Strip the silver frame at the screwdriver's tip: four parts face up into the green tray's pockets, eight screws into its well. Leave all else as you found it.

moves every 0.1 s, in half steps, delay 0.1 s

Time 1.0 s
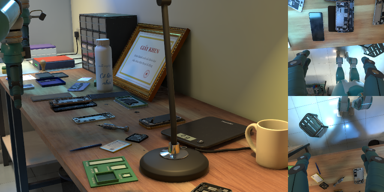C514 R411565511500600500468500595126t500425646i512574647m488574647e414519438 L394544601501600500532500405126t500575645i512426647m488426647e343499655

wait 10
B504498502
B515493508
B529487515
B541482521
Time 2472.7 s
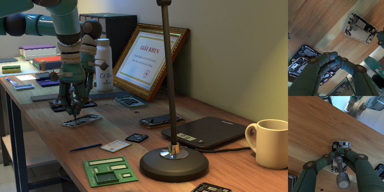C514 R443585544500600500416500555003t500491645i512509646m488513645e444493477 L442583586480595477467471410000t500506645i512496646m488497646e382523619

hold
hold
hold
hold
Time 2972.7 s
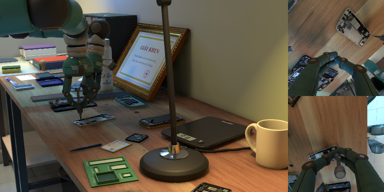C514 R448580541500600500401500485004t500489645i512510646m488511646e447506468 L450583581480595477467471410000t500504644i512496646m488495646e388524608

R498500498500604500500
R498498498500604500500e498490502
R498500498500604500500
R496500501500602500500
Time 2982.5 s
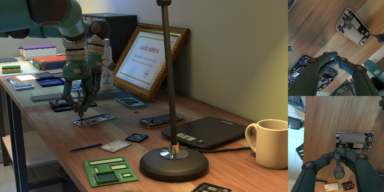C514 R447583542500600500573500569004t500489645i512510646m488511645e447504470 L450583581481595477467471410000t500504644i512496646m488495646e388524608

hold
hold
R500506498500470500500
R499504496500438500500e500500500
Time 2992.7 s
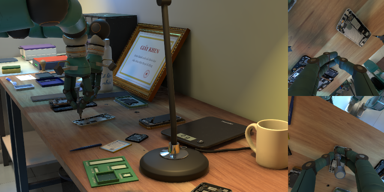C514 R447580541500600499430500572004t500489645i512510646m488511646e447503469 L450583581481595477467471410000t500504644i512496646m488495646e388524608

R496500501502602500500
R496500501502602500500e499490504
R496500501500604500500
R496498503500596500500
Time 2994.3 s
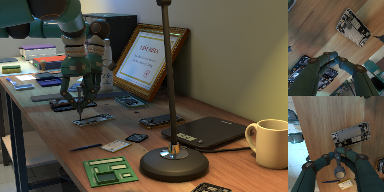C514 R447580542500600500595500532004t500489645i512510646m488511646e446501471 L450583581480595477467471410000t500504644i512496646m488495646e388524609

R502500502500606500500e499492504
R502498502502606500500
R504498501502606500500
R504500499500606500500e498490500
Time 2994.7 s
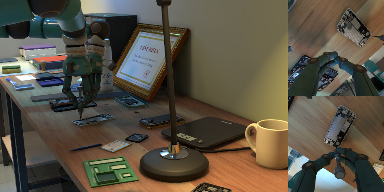C514 R447580543500600500585500448004t500489645i512510646m488511646e446499471 L450583581481595477467471410000t500504644i512496646m488495646e388524609

R504502499500598500500
R504504499500562500500
R506510497
R506510497
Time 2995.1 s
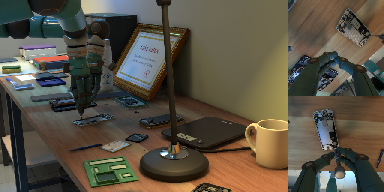C514 R448581542500600500552500415004t500489645i512510646m488511646e446498472 L450583581480595477467471410000t500504644i512496646m488495646e388524608

R502510500
R500508500
R500506500
hold
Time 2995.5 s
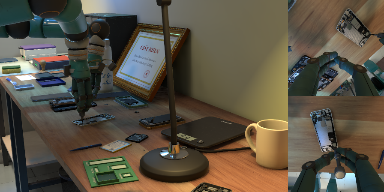C514 R449583542500600500552500415004t500489645i512510646m488511646e446499472 L450583581481595477467471410000t500504644i512496646m488495646e388524608

R500502500
hold
hold
R498498500
R498494500
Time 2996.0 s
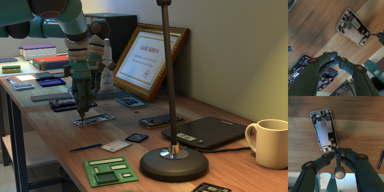C514 R448583542500600500552500415004t500489645i512510646m488511646e446500472 L450583581481595477467471410000t500504644i512496646m488495646e388524608

R500494500
hold
R500498498
R498500498
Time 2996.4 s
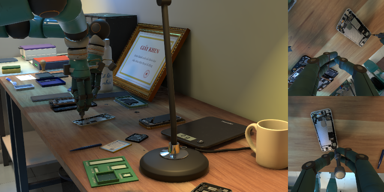C514 R448582542500600500552500415004t500489645i512510646m488511646e446499472 L450583581481595477467471410000t500504644i512496646m488495646e388524608

hold
R498504500
hold
R500504500
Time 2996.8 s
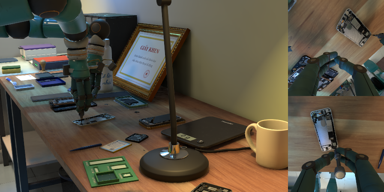C514 R448583542500600500552500415004t500489645i512510646m488511646e446499472 L450583581481595477467471410000t500504644i512496646m488495646e388524608

R500504500
hold
R500504498
hold
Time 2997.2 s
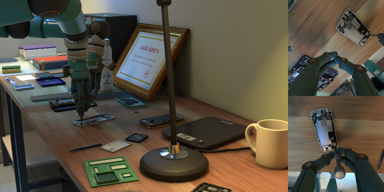C514 R448583542500600500552500415004t500489645i512510646m488511646e446499472 L450583581481595477467471410000t500504644i512496646m488495646e388524608

hold
R500504500
hold
R500500500
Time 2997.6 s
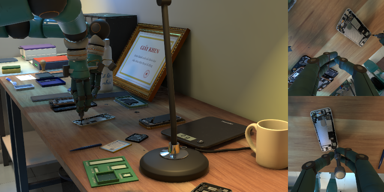C514 R448583542500600500552500415004t500489645i512510646m488511646e446500472 L450583581481595477467471410000t500504644i512496646m488495646e388524608

R500496498
hold
hold
hold
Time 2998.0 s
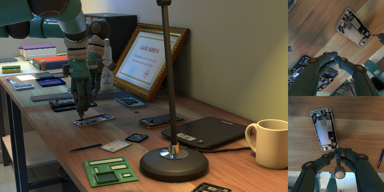C514 R448582542500600500552500415004t500489645i512510646m488511646e446499471 L450583581481595477467471410000t500504644i512496646m488495646e388524608

R500502500
R500504500
R500504500
R500504500
R500506500
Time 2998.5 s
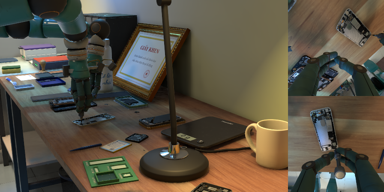C514 R448583542500600500552500415004t500489645i512510646m488511646e446500471 L450583581481595477467471410000t500504644i512496646m488495646e388524608

Rt500520490i500484492m500483492
hold
hold
hold
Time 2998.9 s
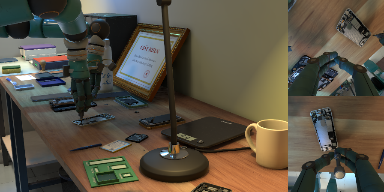C514 R448583542500600500552500415004t500489645i512510646m488511645e446500471 L450583581481595477467471410000t500504644i512496646m488495646e388524608

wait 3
R500500500
R500496500
R502496500
hold
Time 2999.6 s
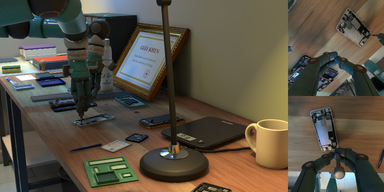C514 R448582542500600500552500415004t500489645i512510646m488511645e446500471 L450583581480595477467471410000t500504644i512496646m488495646e388524608

hold
R500502500
R500504500
R500504500
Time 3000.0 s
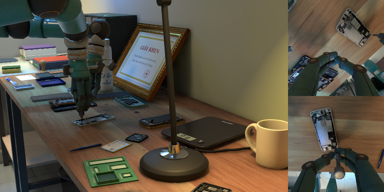C514 R448582542500600500552500415004t500489645i512510646m488511645e446499471 L450583581481595477467471410000t500504644i512496646m488495646e388524608

R500504500
hold
hold
R500504500
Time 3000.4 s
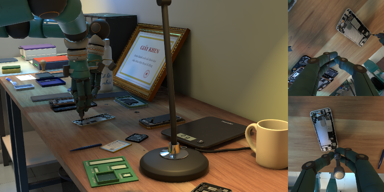C514 R448583542500600500552500415004t500489645i512510646m488511645e446500471 L450583581481595477467471410000t500504644i512496646m488495646e388524608

hold
hold
R500498498
R500496498
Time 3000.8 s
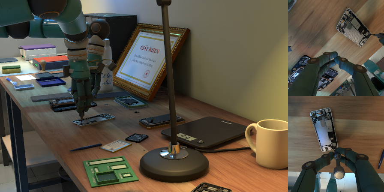C514 R448583542500600500552500415004t500489645i512510646m488511645e446500471 L450583581481595477467471410000t500504644i512496646m488495646e388524608

R500496500
hold
R498500500
R498504500
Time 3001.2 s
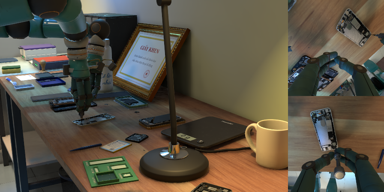C514 R448582542500600500552500415004t500489645i512510646m488511645e446499471 L450583581481595477467471410000t500504644i512496646m488495646e388524608

R500506500
hold
R500504500
R500506500
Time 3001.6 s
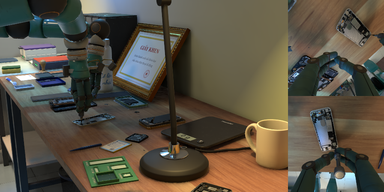C514 R448583542500600500552500415004t500489645i512510646m488511645e446500471 L450583581481595477467471410000t500504644i512496646m488495646e388524608

hold
hold
hold
hold
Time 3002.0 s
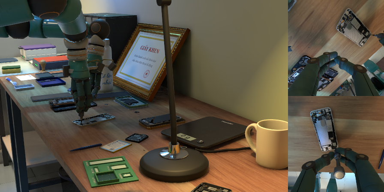C514 R448583542500600500552500415004t500489645i512510646m488511645e446500471 L450583581481595477467471410000t500504644i512496646m488495646e388524608

R500500500e498492502
R500494500
hold
hold
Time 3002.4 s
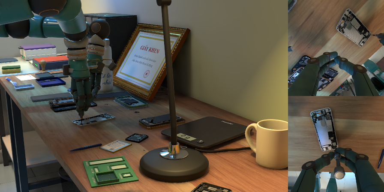C514 R448582542500600500552500415004t500489645i512510646m488511645e446499472 L450583581481595477467471410000t500504644i512496646m488495646e388524608

R500500500
R500502500
R500504500
R500504500
R500504500
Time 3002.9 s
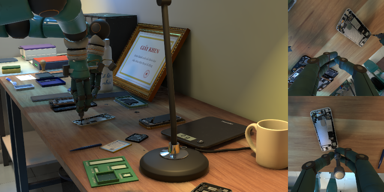C514 R448583542500600500552500415004t500489645i512510646m488511645e446499472 L450583581480595477467471410000t500504644i512496646m488495646e388524608

R500504500
hold
hold
hold
